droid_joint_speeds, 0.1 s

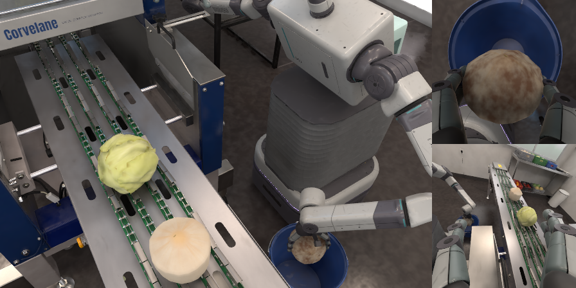R joints 74 64 7 132 123 -75 66, 549 -195 1039, 29 87 -39, 93 -17 31, 126, tips 0 -75 146, 12 74 147, -12 74 147. L joints 30 65 -47 112 -141 71 20, 385 345 326, -4 17 -99, 90 -43 -11, 111, tips 0 64 146, 12 -64 147, -12 -63 147. Torso joints 14. Camera 974 657 1472, -36 -57 -73, -85 53 1

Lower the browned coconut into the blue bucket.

[0.00, 0.00, 0.00, 0.00, 0.00, 0.00, 0.00, 0.00, 0.000, 0.000, 0.000, 0.000, 0.000, 0.000, 0.000, 0.000, 0.000, -0.01, -0.42, -0.12, -0.67, -0.23, -0.32, -0.19, 0.24, 0.000, 0.000, 0.000, 0.000, 0.000, 0.000, 0.000, 0.000, 0.000, 0.000]
